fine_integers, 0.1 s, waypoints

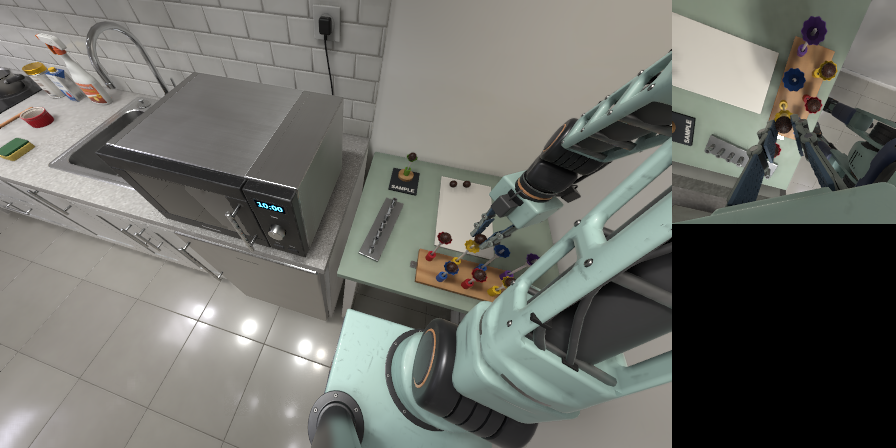R 373 -117 199, 0 -1 -100, -83 -56 0, 26. Camera -14 155 723, 51 15 -85, 29 -96 0
37287,-11655,19946,27652,-14751,103,2593

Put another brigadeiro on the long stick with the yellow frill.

36914,-11318,18358,27685,-14724,58,2354
